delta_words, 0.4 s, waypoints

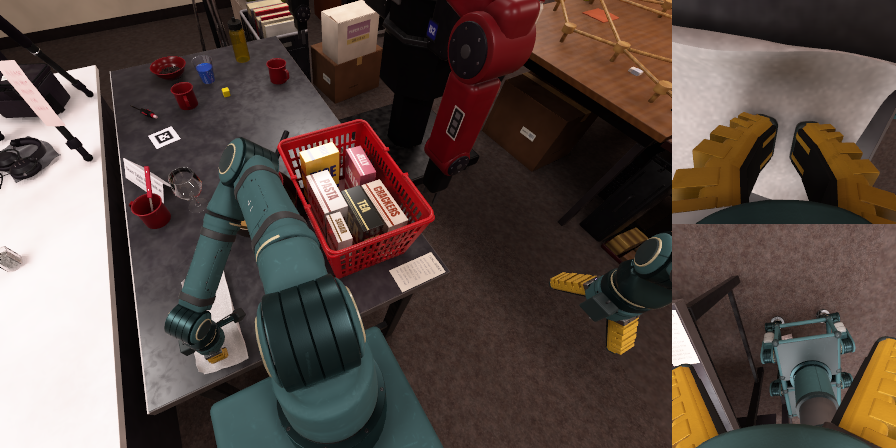R 449 566 191, 0 100 0, 42 0 -91, 87. L -299 840 199, 0 100 0, 43 0 -90, 13. Camera 1613, 0 82 57, 100 0 0

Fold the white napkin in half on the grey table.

R right 0 L right 6 down 2 near 43 cw 3 close 3
